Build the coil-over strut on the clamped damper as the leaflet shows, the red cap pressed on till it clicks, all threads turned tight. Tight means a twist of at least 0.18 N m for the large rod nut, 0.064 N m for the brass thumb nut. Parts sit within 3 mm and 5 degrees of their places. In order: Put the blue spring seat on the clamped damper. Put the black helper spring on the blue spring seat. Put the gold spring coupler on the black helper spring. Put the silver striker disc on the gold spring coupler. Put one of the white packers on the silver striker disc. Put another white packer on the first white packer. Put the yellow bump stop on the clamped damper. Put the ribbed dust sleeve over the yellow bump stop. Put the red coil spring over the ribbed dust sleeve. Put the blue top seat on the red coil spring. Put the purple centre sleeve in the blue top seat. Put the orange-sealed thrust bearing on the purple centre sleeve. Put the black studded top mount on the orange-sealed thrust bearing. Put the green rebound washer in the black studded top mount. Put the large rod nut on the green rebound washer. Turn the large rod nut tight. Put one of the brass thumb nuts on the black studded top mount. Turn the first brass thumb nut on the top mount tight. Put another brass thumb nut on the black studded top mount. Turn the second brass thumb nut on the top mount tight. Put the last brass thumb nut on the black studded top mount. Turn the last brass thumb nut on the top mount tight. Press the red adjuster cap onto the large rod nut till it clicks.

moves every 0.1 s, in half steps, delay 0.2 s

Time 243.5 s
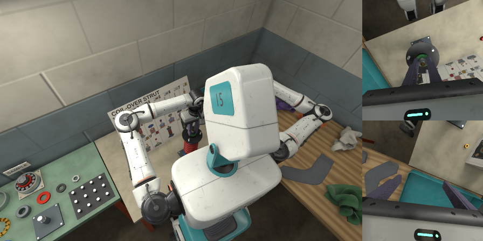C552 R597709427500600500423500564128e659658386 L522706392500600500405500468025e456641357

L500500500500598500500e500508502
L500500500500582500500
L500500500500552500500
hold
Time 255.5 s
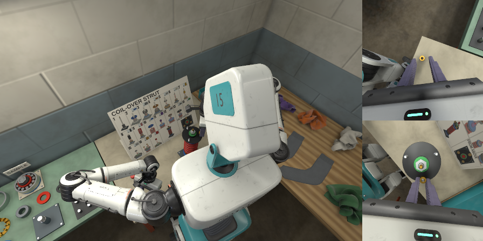C552 R535709392501600500524500597019e606645416 L461756315482591462409500542038e412668307

R493502496502612500500
R492502498500612500500e493478494
R492502498500606500500
R494502499500566500500
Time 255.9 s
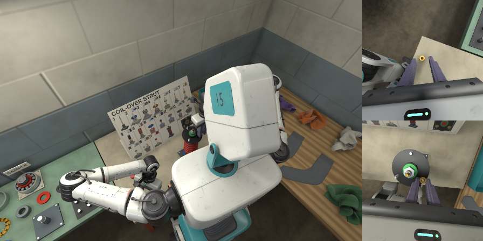C552 R534709391500600500589500546019e605641415 L461756316482591461409500542038e412668308

R496502499500522500500
R498502500
R498502500500500500500
hold
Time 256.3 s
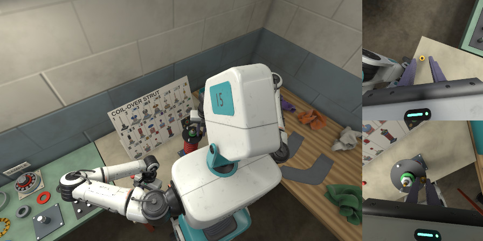C552 R533709391500600500600500497019e605638414 L461756316482590461409500542038e412668308

R500500500
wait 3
R500500500500500500510
R500500500500500500506
hold
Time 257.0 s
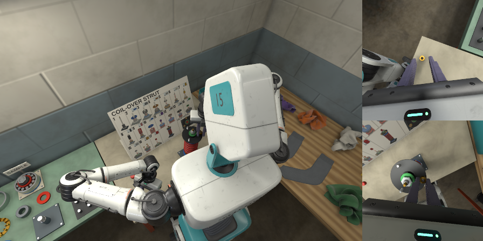C552 R533709391500600500600500497019e605638414 L461756316482591461409500542038e412668307

hold
R496500501500496500500
R499500498500462500500
R506502493500418502500
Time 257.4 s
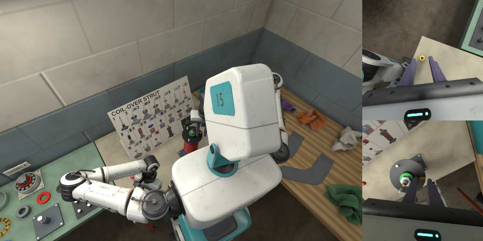C552 R534709391500600500600500497027e605638414 L461756316482591462409500542038e412668308

R508502494500392502500
R510500501500386500500
R508500508500388500500e510516502
R508502510500388500500e510510501
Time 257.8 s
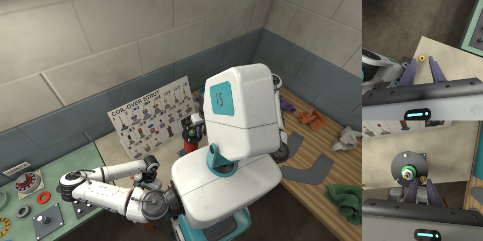C552 R535710390500600500588500547025e606641415 L461756316482591461409500542038e412668307

R505500512500388500500
R503500511500388500500
R499500512500388500500
R497500512500388500500
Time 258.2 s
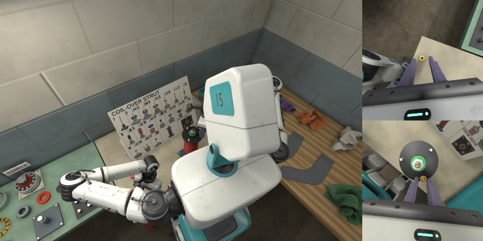C552 R536710392500600500524500597025e608644415 L461756315482591461409500542038e412668307

R496500509500388500500
R494500509500388500500e493510502
R490500508500386500500e493504502
R488500505502386500500
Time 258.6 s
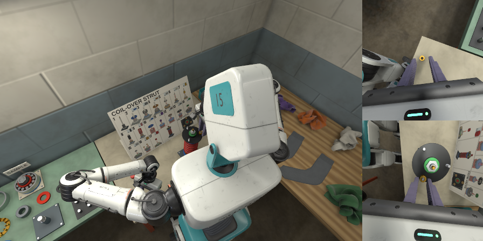C552 R536710395500600500443500582025e608649416 L461756316482591462409500542038e412668307

R490500499502388500500
R491500494500392498500
R494500492500426500500
R495500495500470500500
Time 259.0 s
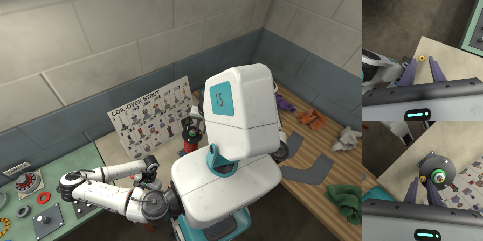C552 R534710396500600501401500511025e605651417 L461756316482591461409500542038e412668307

R497500495
hold
R499500496498500501485
hold
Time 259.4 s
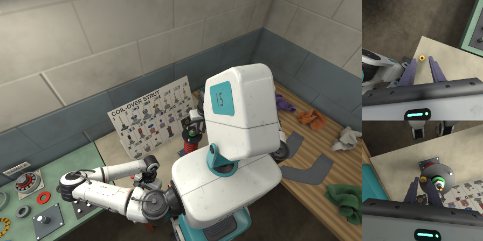C552 R533710395500600501402501478024e604652417 L461756316482590461409500542038e412668308

hold
R499500498
R499500498500504500500
R500500498500540500500
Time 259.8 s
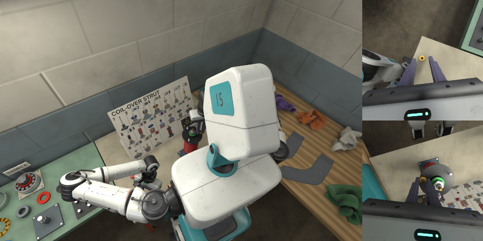C552 R533710395500600501403500478019e604652417 L461756316482591461409500542038e412668307

R505500497500584500500
R505500497500608502500e509484496
R505500495500614502500
R503500495500614502500
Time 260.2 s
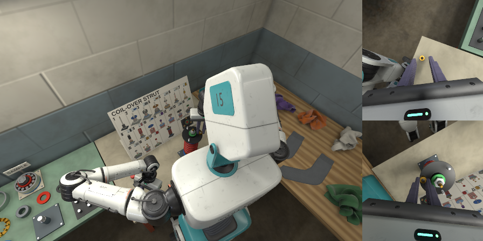C552 R534710395500600501400500508019e604651417 L461756316482590461409500542038e412668308

R504500493500614502500
R502500492500614502500e505480495
R500500492500616502500
R498500491500614502500
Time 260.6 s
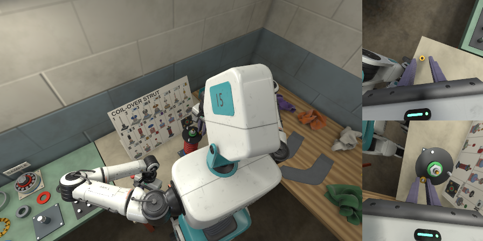C552 R535710394501600500439500579019e606649416 L461756316482591461409500542038e412668307

R496500493500614500500
R494500492500614500500
R493500494501614502500
R493500494501614502500e497478495
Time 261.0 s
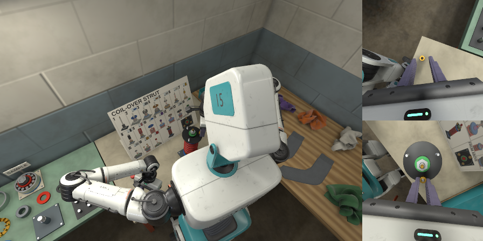C552 R535710392501600500519500598019e606645416 L461756316482591461409500542038e412668307

R491500496500614500500e495478497
R490500498500614500500e493480496
R490500499502610500500e495478495
R494500500502576500500
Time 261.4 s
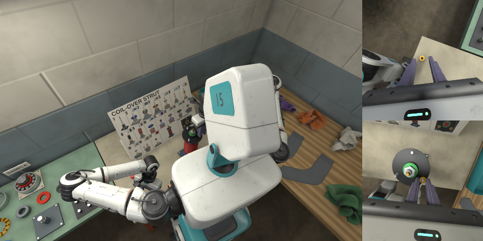C552 R534710391501600499586500550019e605641415 L461756316482591461409500542038e412668308

R496500501502532500500
hold
hold
R498500501500500500510
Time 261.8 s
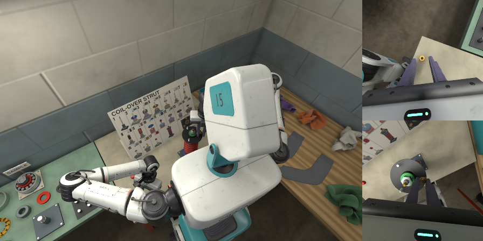C552 R533710391500600500600500497019e604638414 L461756316482591461409500542038e412668307

R498500501500500500506
hold
hold
R498500501500496502500
R502500499500460502500
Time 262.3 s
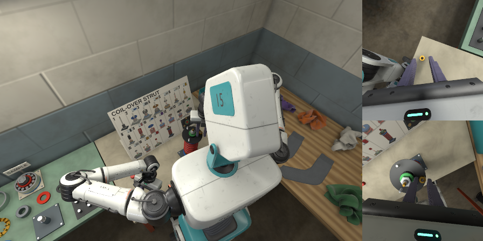C552 R534710391501600500600499497025e604638414 L461756316482591462409500542038e412668307

R506500493500416500500
R508500494500392500500
R510500501500388500500
R510502509500388500500e514516503
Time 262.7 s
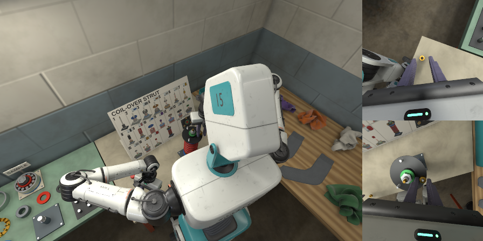C552 R534710391501600500596500527025e605640415 L461756316482590461409500542038e412668307

R508502510500388500500e510514502
R505500512500388500500e508516502
R503500511500388500500e508514502
R501500513500388500500
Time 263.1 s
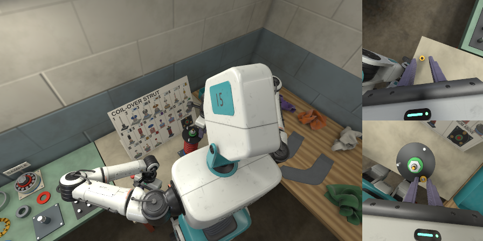C552 R536710392500600500543500590025e607644415 L461756316482591461409500542038e412668307

R497500512500388500500
R495500511500388500500
R492500508500388500500
R490500508500388500500
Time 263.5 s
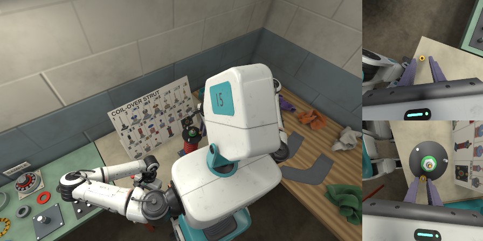C552 R536710394500600500461500592025e608647416 L461756316482591462409500542038e412668307

R490500506500388500500e491506502
R490500499500388500500
R489500493500390500500
R494500492500424500500
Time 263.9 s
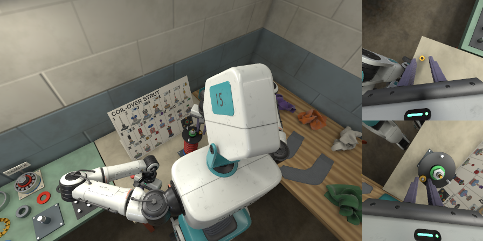C552 R534710396500600500405500532025e606650417 L461756316482591461409500542038e412668307

R496500493500470500500
R497500495500494500500
hold
R499500496500500502485
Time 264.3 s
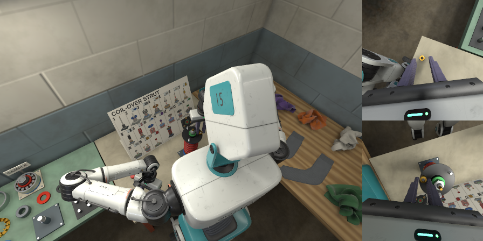C552 R533710395500600501402500479024e604652417 L461756316482590461409500542038e412668308

hold
hold
hold
hold
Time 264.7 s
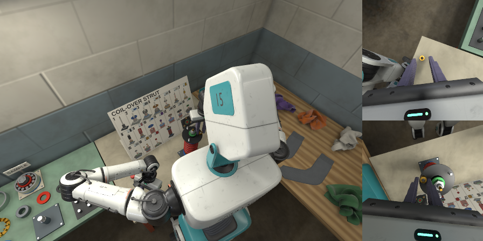C552 R533710395500600501403500478024e604652417 L461756316482590461409500542038e412668308

R499500498
R499500498498504500500
R500500498498540500500
R505500497500584500500
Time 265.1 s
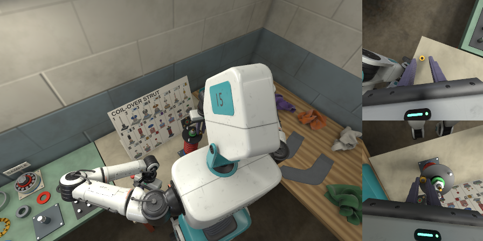C552 R533710395500600501403500478019e604652417 L461756316482591461409500542038e412668307

R505500497500608500500e507486498
R505500495500614500500
R503500495500614502500
R504500493500614502500e507482496
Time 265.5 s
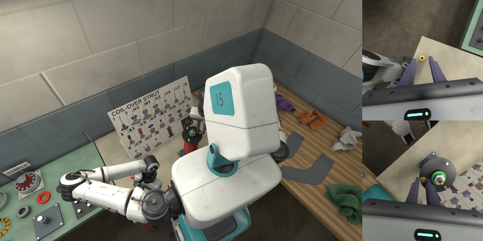C552 R534710395500600501404500528019e605650417 L461756316482590461409500542038e412668308

R502500492500614502500
R500500492500614502500
R498500491500614500500
R496500493500614500500
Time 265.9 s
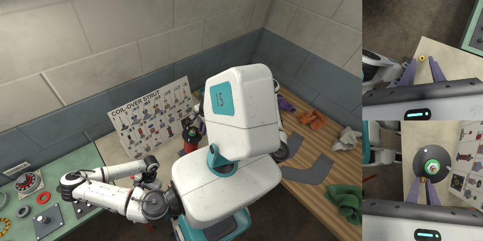C552 R535710394501600500458500591019e606647416 L461756316482591461409500542038e412668307

R496500493500614502500e497482495
R493500494501614502500
R493500496502614500500
R491500496500612500500
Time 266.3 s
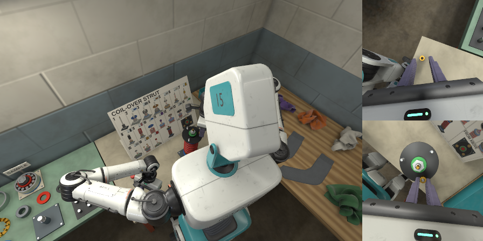C552 R535710392501600500540500592019e606644415 L461756315482591461409500542038e412668307

R490500498502612500500e495480497
R490500499502610500500e495476495
R494500500500576500500e497482495
R496500501500530500500
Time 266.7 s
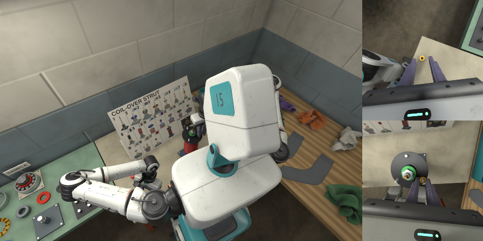C552 R534710391500600499595500531019e605641415 L461756316482591461409500542038e412668308

hold
hold
R498500501500500500510
R498500501500500500506
hold
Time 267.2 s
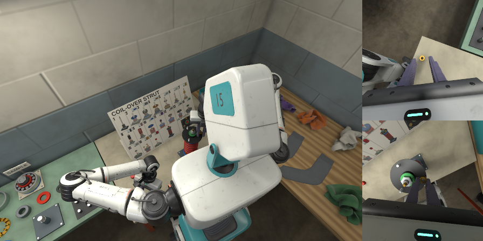C552 R533710391500600499600500498019e604638414 L461756316482591462409500542038e412668307

R496500501
R496500499501482502500
R503500497500438502500
R508500492500402500500
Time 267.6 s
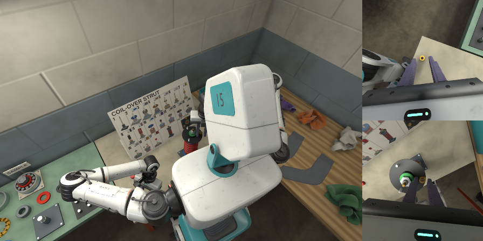C552 R534710391501600499600499497025e604638414 L461756316482591462409500542038e412668307

R509500496500388500500
R509502504500386500500
R510500511500388500500e510518502
R508500510500388500500e508510500
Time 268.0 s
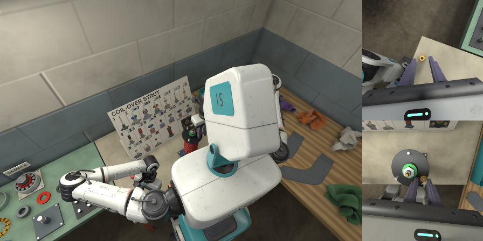C552 R535710390500600500583500556025e606642415 L461756315482591462409500542038e412668307

R504500509500388500500
R501500511500388500500
R498500514500388500500
R497502512500388498500
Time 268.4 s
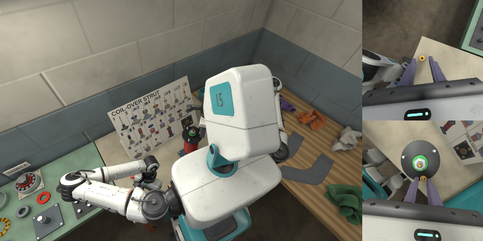C552 R536710392500600500513500599025e608645415 L461756315482591461409500542038e412668307

R494500509500388498500
R492500508500388500500e493508502
R490500508500388500500e493506502
R489500503500386500500e489512503
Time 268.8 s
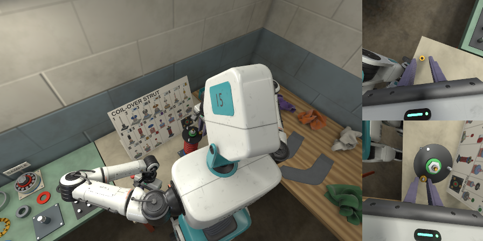C552 R536710395500600500435500576025e607649416 L461756316482591462409500542038e412668307

R489500495500386500500e487512503
R492500492500406500500e491504502
R496500493500448500500e496502501
R497500495
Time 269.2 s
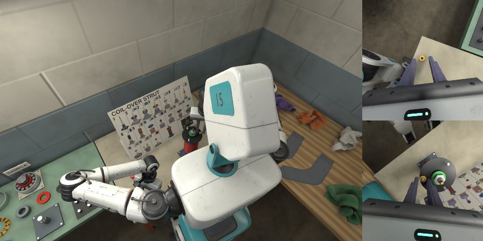C552 R533710396500600500400500501024e605651417 L461756316482590461409500542038e412668308

hold
hold
R499500498498500500485
hold
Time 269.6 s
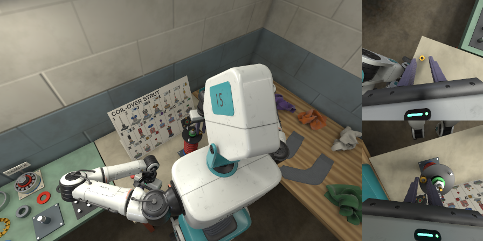C552 R533710395500600501402500478024e604652417 L461756316482591461409500542038e412668307

hold
R499500498500502502500
hold
R499500498
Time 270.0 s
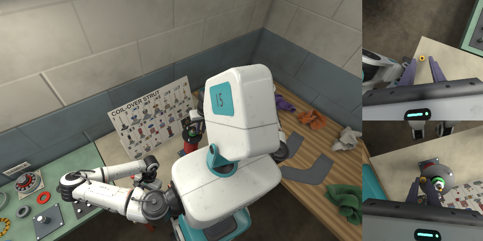C552 R533710395500600500403500478019e604652417 L461756316482591461409500542038e412668307

R500500498500518500500
R503500497500560500500
R505500497500598500500
R505500495500612502500
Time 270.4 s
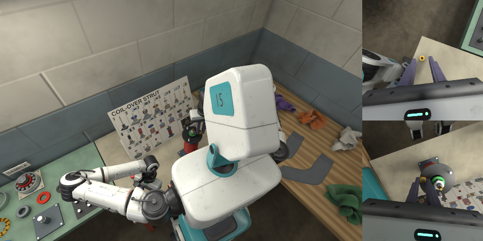C552 R533710395500600501401500489019e604651417 L461756316482590461409500542038e412668307

R505500495500614502500
R504500493500614500500e505482497
R502500492500614500500e505480497
R500500492500614502500e505484497
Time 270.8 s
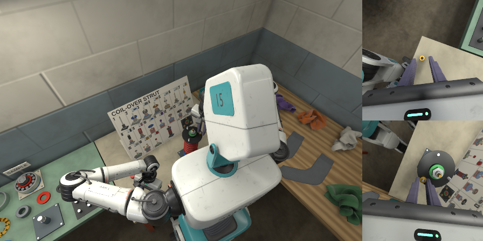C552 R535710395500600501424500565019e606650417 L461756316482590461409500542038e412668307

R498500491500614502500e505484497
R496500491500614502500
R496500493500614502500
R493500494500614502500
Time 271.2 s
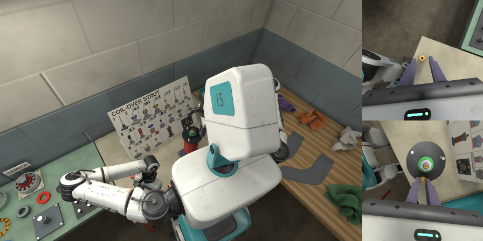C552 R536710393501600500499500600019e606646416 L461756315482590461409500542038e412668307

R493500494502614500500
R491500496502614500500e495478497
R490500498500614502500e495478495
R490500499501614502500e495480495
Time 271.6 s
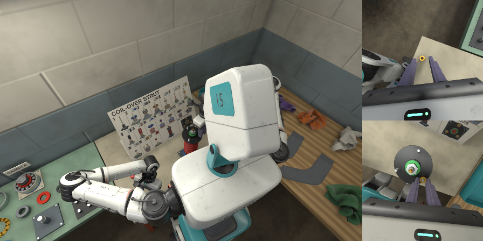C552 R535710391501600500574500567019e606643415 L461756315482591461409500542038e412668307

R492500500502596500500e495484497
R496500501500554500500
R498500501
hold
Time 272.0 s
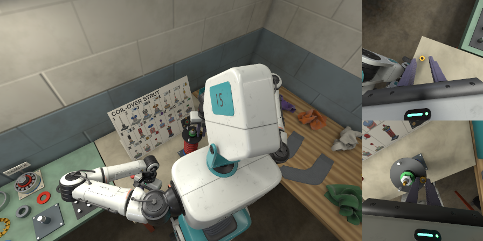C552 R533710391500600500600500500019e605639414 L461756315482591461409500542038e412668307

hold
R500500502500500500510
R500500502500500500506
hold
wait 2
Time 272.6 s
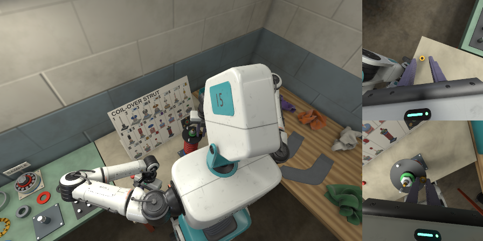C552 R533710391500600499600500498023e605639414 L461756315482591462409500542038e412668307

R498500501
R500500500502484500500
R503500497502440500500
R508500494500402500500
R509500496498388500500
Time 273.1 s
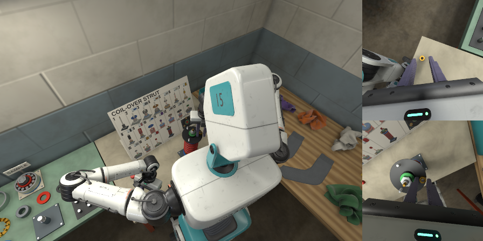C552 R534710391500600500600500502025e605639414 L461756316482591461409500542038e412668307

R509500504500386500500e512516503
R508502508500388500500e512516503
R508500510500388500500e508518502
R503500511498388500500e508516502
